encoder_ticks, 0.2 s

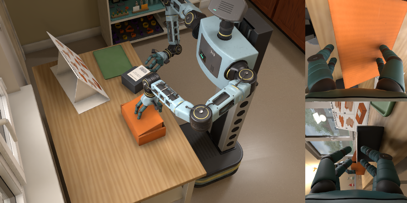R joints 33 90 -115 124 -104 -73 -30, 317 -289 77, 93 36 0, 0 0 -100, 20, tips 19 -18 131, 19 18 131, -19 18 131, -19 -18 131. L joints 81 23 -89 98 78 -88 -102, 451 29 100, 6 0 -100, 100 4 6, 104, tips 19 62 131, 19 -59 131, -19 -59 131, -19 61 132. Torso joints 664. Base. Camera 868 1011 1477, -26 -58 -77, -92 39 1
2422,3074,737,3454,865,1223,1706,20,19,-18,131,19,18,131,-19,18,131,-19,-18,131,2969,2309,1036,3164,2933,1050,883,104,19,62,131,19,-59,131,-19,-59,131,-19,61,132,664,0,0,2048

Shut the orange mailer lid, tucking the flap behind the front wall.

2436,3057,758,3454,894,1252,1696,20,19,-18,131,19,18,131,-19,18,131,-19,-17,130,2962,2313,1037,3165,2944,1049,880,85,19,52,132,19,-45,133,-19,-45,133,-19,46,134,664,0,0,2048
